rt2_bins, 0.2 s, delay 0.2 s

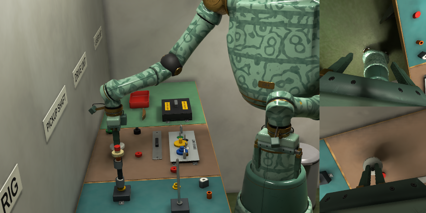R 421 -484 79, 2 0 -100, -82 -57 -1, 13. L 389 136 125, 0 0 -100, 0 -100 0, 110. Base. Camera 1497 508 808, -75 -54 -38, -57 82 -6

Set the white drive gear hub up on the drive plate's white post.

0 101 156 128 128 128 128 255 128 128 128 128 128 128 0 128 128 128
